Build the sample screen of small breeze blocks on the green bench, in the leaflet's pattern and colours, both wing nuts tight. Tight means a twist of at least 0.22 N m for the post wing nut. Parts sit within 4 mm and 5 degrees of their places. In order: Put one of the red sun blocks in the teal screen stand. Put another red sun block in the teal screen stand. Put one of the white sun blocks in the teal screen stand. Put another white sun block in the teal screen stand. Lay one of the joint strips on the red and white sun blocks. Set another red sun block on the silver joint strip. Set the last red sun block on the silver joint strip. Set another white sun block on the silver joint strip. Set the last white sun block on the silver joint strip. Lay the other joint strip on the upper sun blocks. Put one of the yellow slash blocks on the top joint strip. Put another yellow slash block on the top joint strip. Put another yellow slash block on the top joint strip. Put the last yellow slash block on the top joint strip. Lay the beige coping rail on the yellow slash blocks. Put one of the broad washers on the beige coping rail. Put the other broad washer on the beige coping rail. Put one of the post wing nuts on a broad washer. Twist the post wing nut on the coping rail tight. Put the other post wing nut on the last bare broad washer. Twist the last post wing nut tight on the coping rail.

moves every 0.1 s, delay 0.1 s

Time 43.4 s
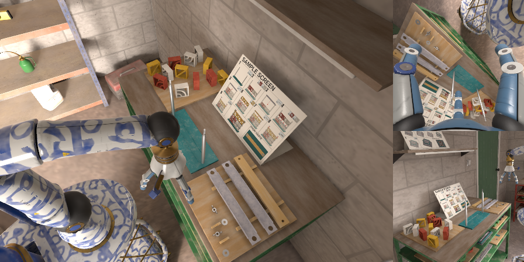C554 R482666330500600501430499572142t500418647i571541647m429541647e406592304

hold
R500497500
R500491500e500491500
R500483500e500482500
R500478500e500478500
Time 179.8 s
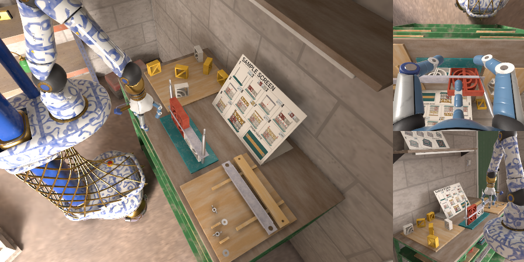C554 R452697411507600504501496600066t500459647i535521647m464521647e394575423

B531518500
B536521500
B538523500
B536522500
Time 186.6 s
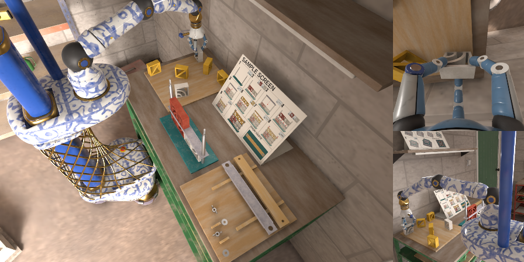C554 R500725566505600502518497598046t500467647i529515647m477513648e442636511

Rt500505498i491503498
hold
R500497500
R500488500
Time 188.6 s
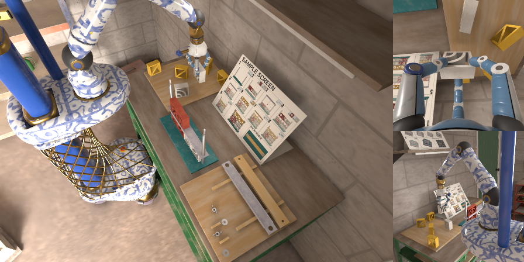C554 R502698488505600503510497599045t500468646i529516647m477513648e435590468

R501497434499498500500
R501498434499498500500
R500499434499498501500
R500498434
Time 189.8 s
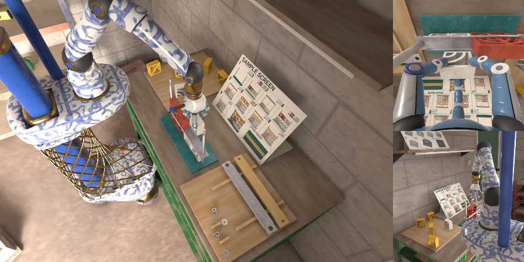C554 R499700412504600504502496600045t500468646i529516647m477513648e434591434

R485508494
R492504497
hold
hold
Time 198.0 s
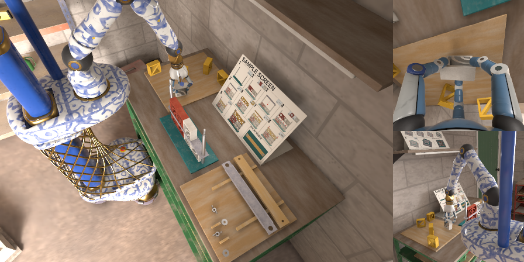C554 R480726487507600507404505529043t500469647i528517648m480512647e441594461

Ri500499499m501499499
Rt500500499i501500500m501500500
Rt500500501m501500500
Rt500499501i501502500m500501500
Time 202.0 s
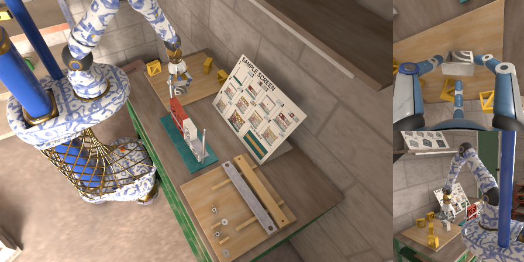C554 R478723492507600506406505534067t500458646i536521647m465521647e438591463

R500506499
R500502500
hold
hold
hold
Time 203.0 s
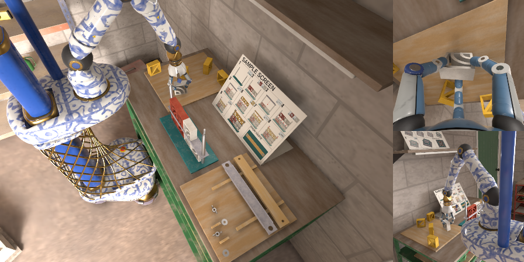C554 R478726492508600506406505534049t500467646i529516647m473516647e440593465

Rm510494498
Ri498500499m512493497
Rt500503500i497501499m512492497
Ri495502498m513491495
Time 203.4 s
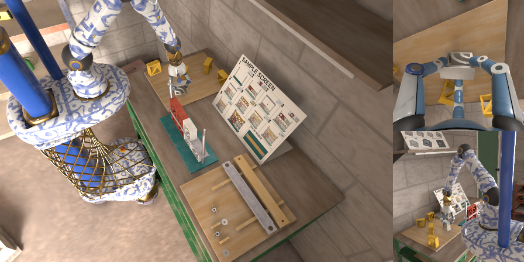C554 R478726492508600506406505534046t500467647i529515647m477514648e440593465

Rt500504499i493502498m515490493
Ri492503499m515489493
hold
R500498500
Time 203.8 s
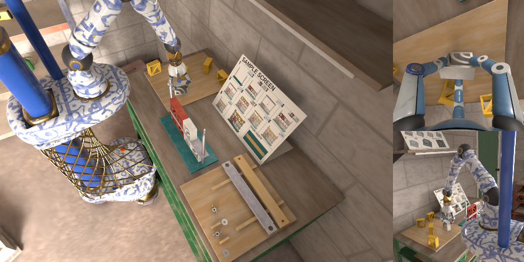C554 R478726492508600506406505534045t500467647i529515646m478513648e440593465

R500488500
R500476500e484486495
R500461499t500500499i500499500m502501499
R499450500500501500500m503501498
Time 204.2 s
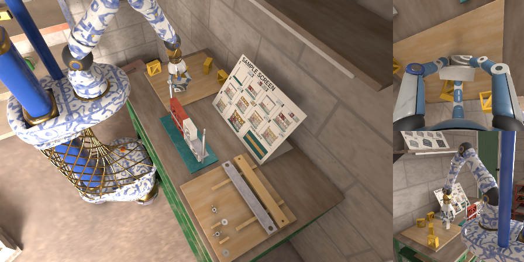C554 R478721492508600506406505534043t500468647i528516647m479511647e436590464

R488447498500503500500t500501499m504502497
R473449496500507500500i498501500m506500497
R457459494500511501500t500502500i496502500m507499497
R446469491500513501500t500502501i495502499m507496498
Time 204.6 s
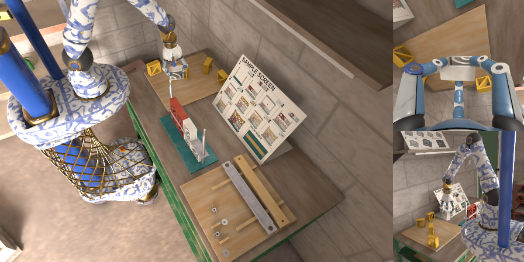C554 R473699491509599506408506539044t500468646i530515647m479514646e418578459

R444475483500515501500
R450478475500516501500
R474485463500517501500
R499492453500517502500
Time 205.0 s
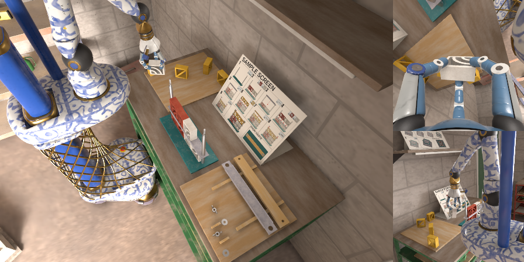C554 R450687483511599504419506558044t500469647i529516647m479514647e387571457

R510497441500516502500
R509499430500515501500
R500500423499515501500
R492501420498515501500
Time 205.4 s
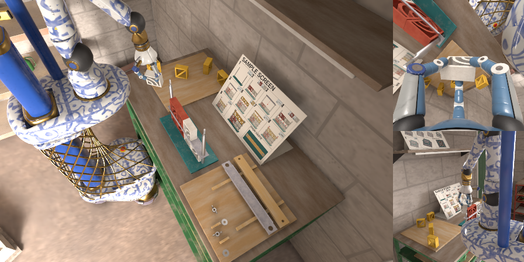C554 R451685458510599503435504576044t500469647i528517647m479514647e382571455

R484504425498515500500
R481507434498516500500
R488510448498516501500
R499513459499516501500
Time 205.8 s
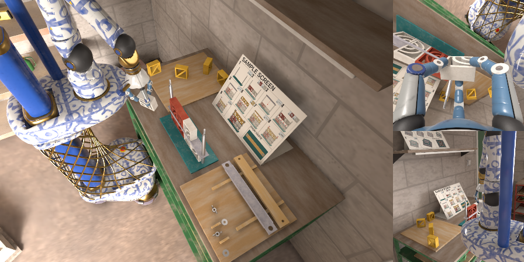C554 R446687426511599501454504589044t500469647i528517647m479514647e384571452

R517515458499516500500t500499499i499499500m502496500
R532515452498515500500t500498498i498499499m503494499
R539515450498515500500m504492499
R540516450499515500500t500500498i496499499m506492497
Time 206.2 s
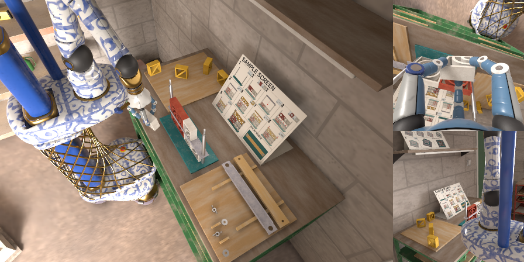C554 R453693407509600498475504597044t500467647i529516647m478512647e401573443

R539515452499514500500t500502499i496501500m508494497
R539515459498513499500t500505500i496502500m510496495
R540513477498509499500
R540510496499505499500
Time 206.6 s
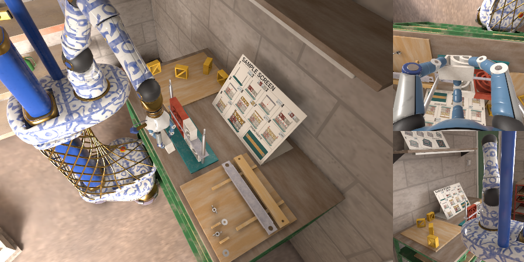C554 R470700387508600496496504600043t500466646i528515647m478510647e422583432

R538508508
R535506513499501499500
R526504513
R517502510
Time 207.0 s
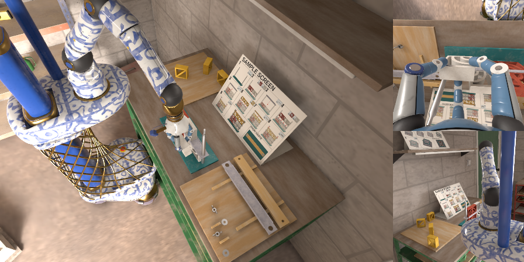C554 R487704389508600495501505600043t500468646i528515647m479511647e433590432

R508501504
R503500501
hold
hold
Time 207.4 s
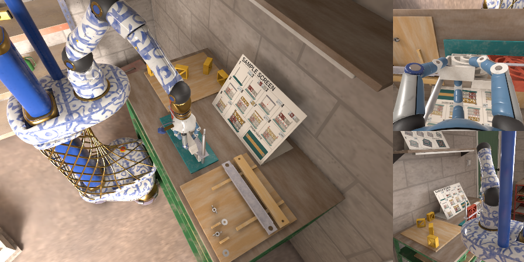C554 R492704391508600495501505600043t500468646i528515647m479511647e435592433

hold
R503500501497500505500
R506501502494501509500
R508502503493501510500
R507501504494501508500
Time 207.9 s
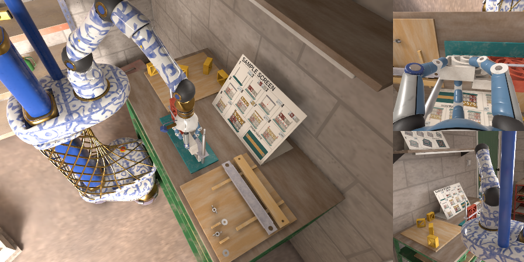C554 R493705391502600491501509600043t500468646i528515647m479511647e439594436

R507500504
R508499505499500501500
R509499506
R508500506
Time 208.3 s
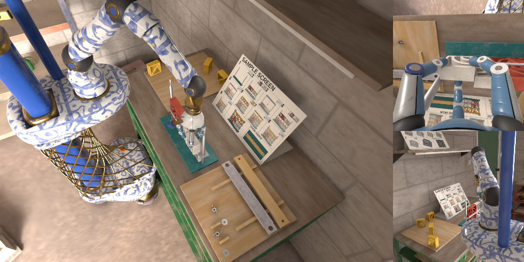C554 R496705393494599485501515599043t500468646i528515647m479511647e444598440

R509500506
R509500505
R507502504
R504505502
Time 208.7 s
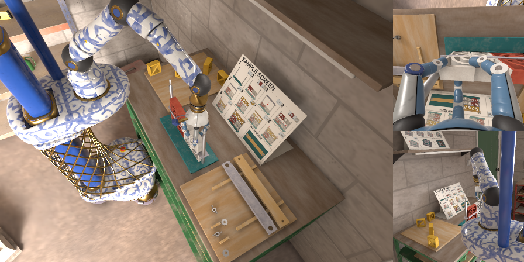C554 R500705396494599485501515599043t500468646i528515647m479511647e445600441

R501506501
R500505500
R500503500
hold
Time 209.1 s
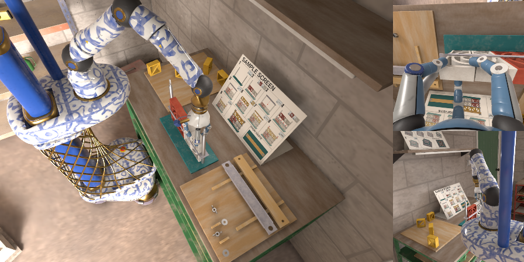C554 R501708396494599485501515599043t500468646i528515647m479511647e447601440

Rt500500501i500501500m503500500
Ri499502499m504500499
Rt500501501m505500499
Ri498502499m506499498
Rt500502500i497502499m508498497
Rt500502499i495501500m509497497
R500500500500500501500t500500499i499500500m501499499
Rt500499500m500499500
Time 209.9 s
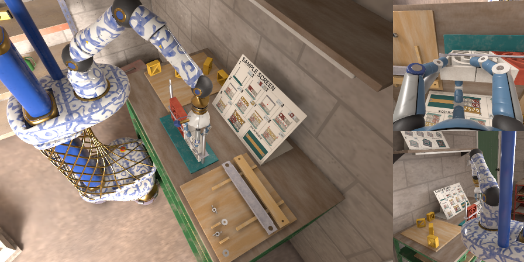C554 R501708396494599485501515599044t500468647i529517646m479513647e447601440

Ri501500499m499500500
R500500500t500499501i501501500
Rt500498500i502502500m498501500
Rt500497500i503502500m498502500
Rt500494500i505504500m493504500
Rt500492499i508505500m486509499
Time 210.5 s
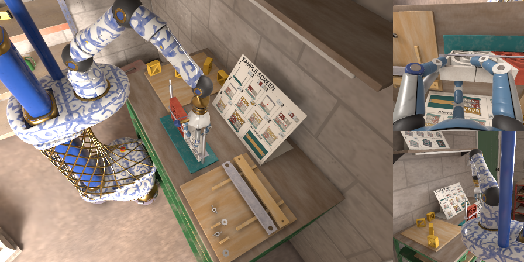C554 R501708396494599485501515599049t500465647i531517646m477513647e447602440

Rt500495499i506504500m488507499
Ri502501500m493504499
R500498500i499499500m498501500
R500491500i498499500
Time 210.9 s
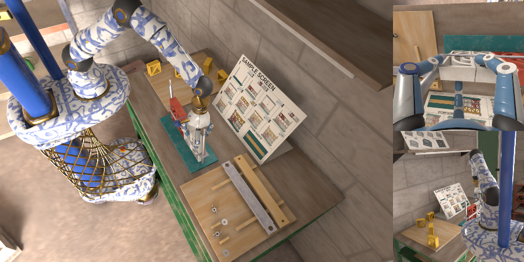C554 R501708396494599485501515599068t500459647i537522646m465521646e447602440

R498484500
R490483497
R480485493
R469489488
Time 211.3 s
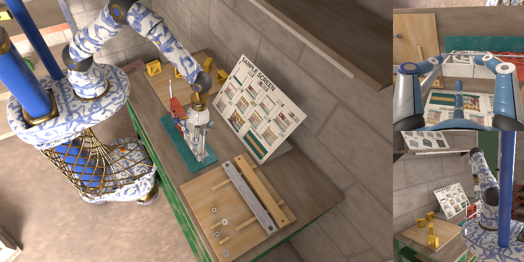C554 R499703396494599485501515599067t500459646i536521646m465521646e444598441

R461492485
R463494486
R469495489
R478496492
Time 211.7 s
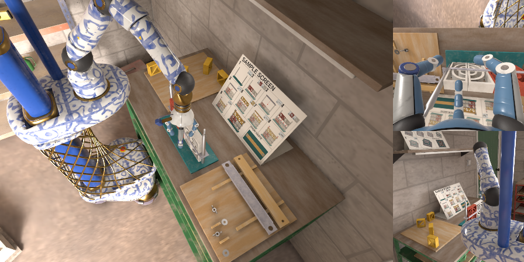C554 R484699390494599485501515599067t500459646i536521646m465521646e435590439

R487497495
R494499497
R498500499
hold
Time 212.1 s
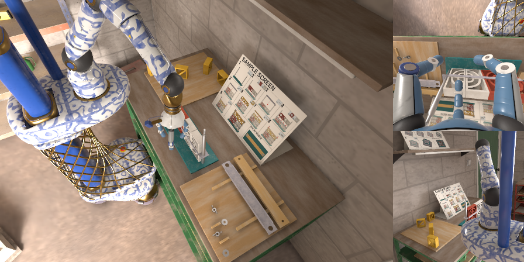C554 R478698387494599485501515599067t500459646i536521646m465521646e431587438

hold
B500499500
B498495500
B496490500
B493484500
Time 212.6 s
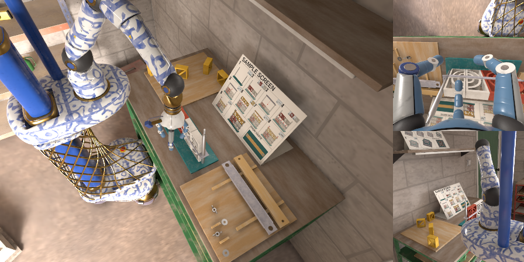C554 R478698387494599485501515599067t500459646i536521646m465521646e431588437

B491479499
B489474499
B487470499
B486467500
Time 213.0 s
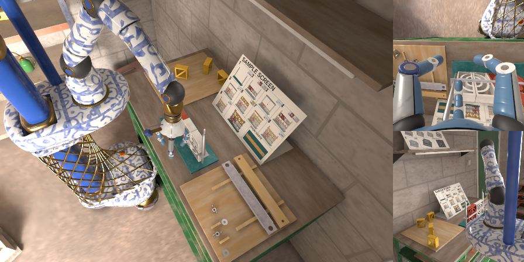C554 R479698376494599485501515599067t500459646i536521646m465521646e432588427

B485464500
B483461499
B482459499
B482458499
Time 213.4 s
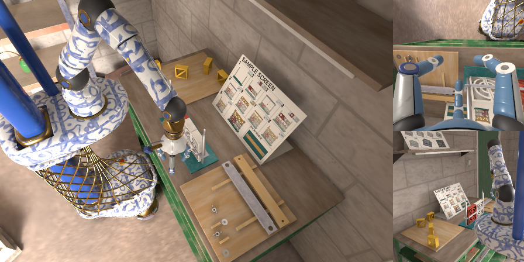C554 R480698359494599485502515599067t500459646i536521646m465521646e434588410

B483458499
B483459499
B483460499
B484463499
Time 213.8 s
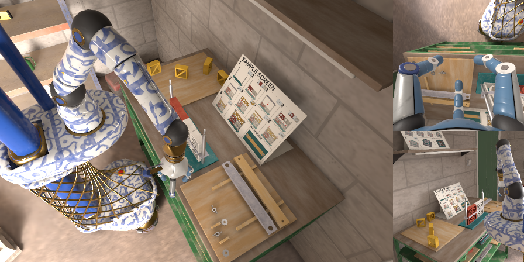C554 R482698339493599485502515599067t500459646i536521646m465521646e436588390

B485466499
B487469499
B489472500
B490477500
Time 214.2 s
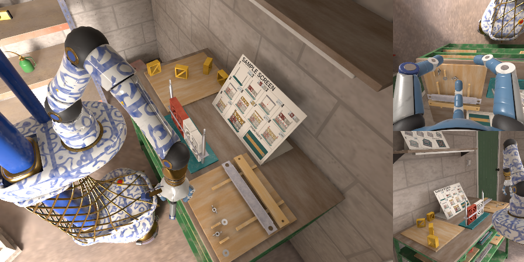C554 R483698322493599485502515599067t500459646i536521646m465521646e438588373

B492482499
B495488499
B497493500
hold
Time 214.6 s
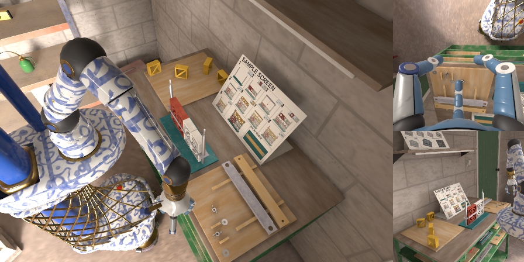C554 R484698312493599485502515599067t500459646i536521646m465521646e439588364

hold
hold
hold
hold
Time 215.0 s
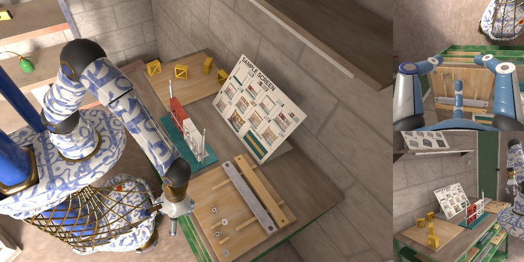C554 R484698312493599485502515599067t500459646i536521646m465521646e439588363

R509503505501500499500t500498500i501501500m498501500
R521507510502500499500
R533511516502500498500
R542514521503500497500m499500500
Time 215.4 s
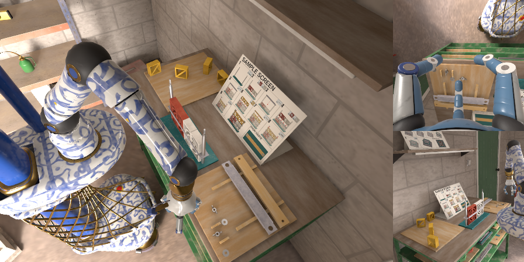C554 R491700315494599487503513599069t500457646i536521646m463522646e441589363

R549517524504500497500
R553518527504499497500
R555519528504499496500
R555519527505500495500
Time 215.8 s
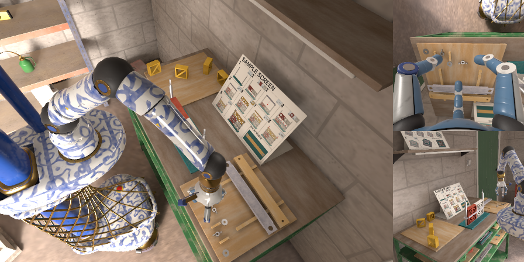C554 R513707327498600493502507600070t500457646i537521646m463521646e452599364

R555519527505500495500
R554519527504500496500
R550518526504500496500
R544518523504499496500
